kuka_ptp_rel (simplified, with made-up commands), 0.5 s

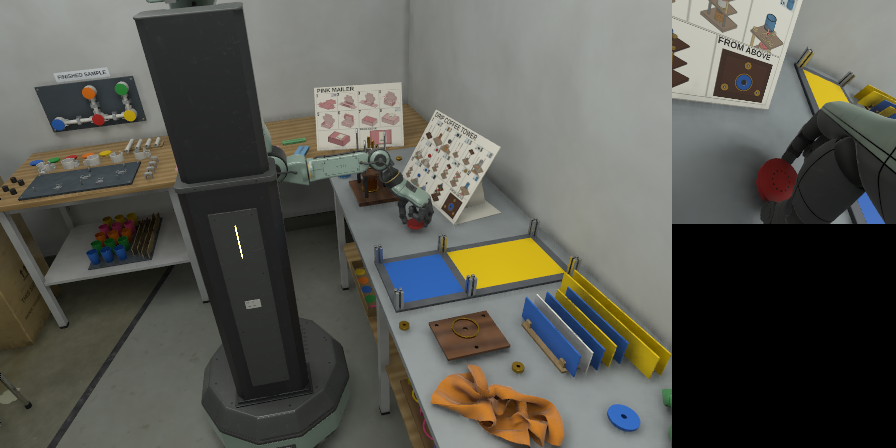R joints 92 11 81 -20 -60 34, 16 -573 35, 0 0 -100, -52 -85 0, 31, tips 19 20 148, 19 91 150, 8 51 81, -13 49 72. Torso joints 726. Base. Camera -1233 -145 885, 83 -10 -54, -17 -98 -7

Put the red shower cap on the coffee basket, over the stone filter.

PTP_REL {A1 -3.46, A2 0.82, A3 14.21, A4 5.34, A5 -12.44, A6 -11.23}
GRIP(16.5)
SET_middle({middle_x 0.0, middle_y 1.0, middle_z -2.3})
SET_ring({ring_x 0.0, ring_y 1.0, ring_z -3.2})
